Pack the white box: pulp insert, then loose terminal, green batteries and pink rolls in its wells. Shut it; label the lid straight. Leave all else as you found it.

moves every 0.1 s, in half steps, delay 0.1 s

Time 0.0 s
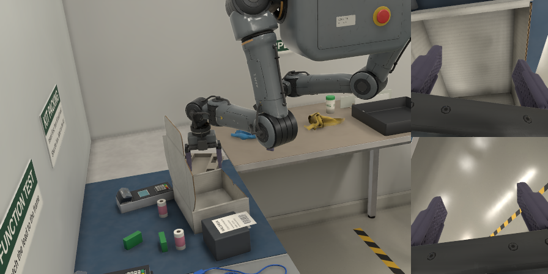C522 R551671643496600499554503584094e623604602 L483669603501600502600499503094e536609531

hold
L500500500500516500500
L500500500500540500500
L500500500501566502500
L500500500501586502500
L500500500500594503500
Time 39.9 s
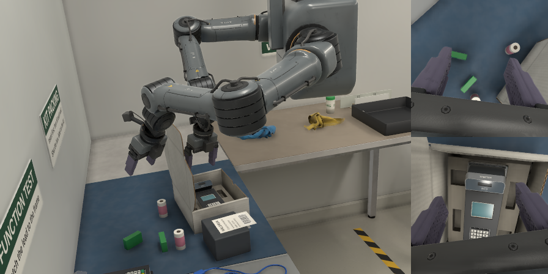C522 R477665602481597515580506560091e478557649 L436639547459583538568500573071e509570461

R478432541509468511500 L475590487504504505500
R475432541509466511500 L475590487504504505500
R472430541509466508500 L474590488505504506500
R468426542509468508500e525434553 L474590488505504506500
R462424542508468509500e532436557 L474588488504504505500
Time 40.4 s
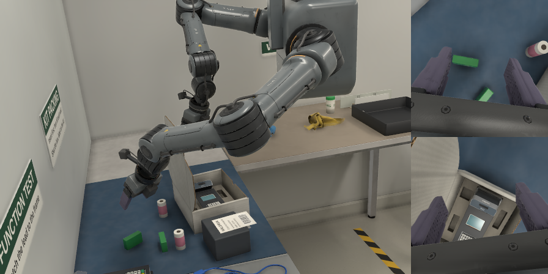C522 R470645614468593515556506583091e481540660 L428664543457579543571500571071e510582463

R456420538507468508500e538442568 L477574489504504505500
R454418535507468508500 L483556493
R450418528507466508500 L492532497501500502500
R446422518507466508500
R444424509507466508500
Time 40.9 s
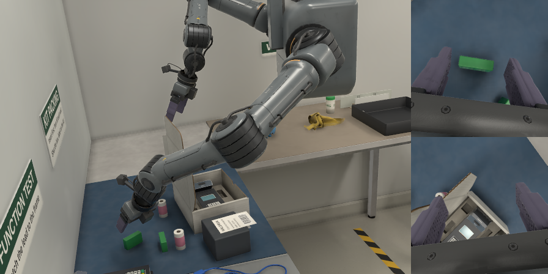C522 R457622623457590508527504596091e492524679 L424680541456577546572500569071e508590468

R445430504507466508500e535474536
R450440501505470506500e528478526
R460452498504478505500
R477472499501488504500
hold
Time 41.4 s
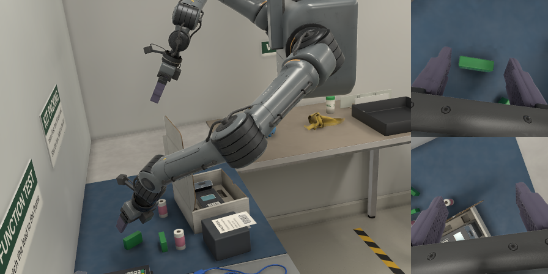C522 R444606624450587500500500600091e500518688 L424680541456577546572500569071e508590468

hold
R500502500500500500500
hold
R500500500 L500502500
L497520503
L492538507
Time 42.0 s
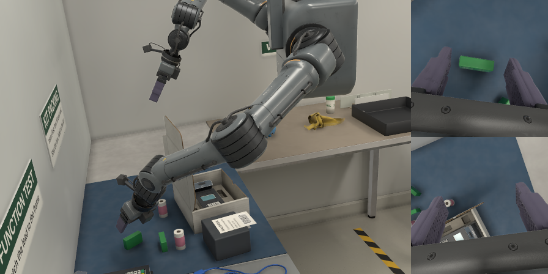C522 R444605624450587500499500600091e501518689 L424680541456577546572500569071e508590468

L492544509
L492544507
L494540505
L495530504
L497518503
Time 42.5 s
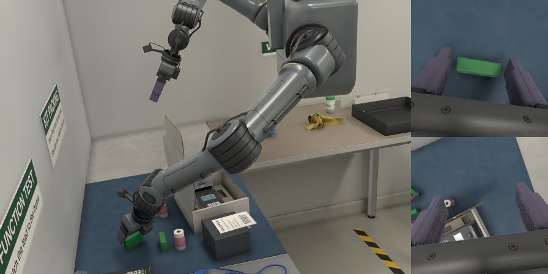C522 R444605624450587500499500600091e501518689 L422692543456577546572500569071e505596475

hold
hold
L502498499500500500494
hold
L500500500500500500494
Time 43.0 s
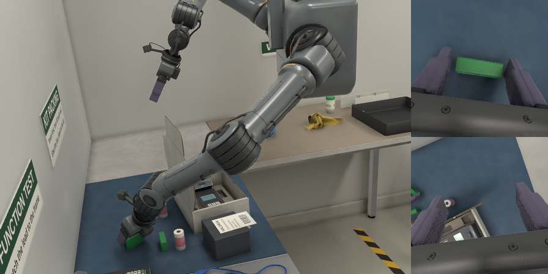C522 R444605624450587500499500600091e501518689 L422693543456577546572500569071e505598476

hold
hold
L500500500500500500494
hold
L500500500500500500494
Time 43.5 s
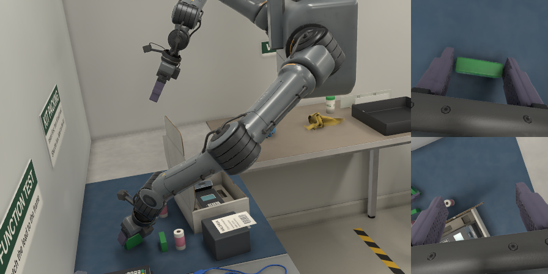C522 R444605624450587500499500600091e501518689 L422693543456577546572500569065e505598476

L500500500500500500494
L500500500500500500494
hold
hold
hold
hold
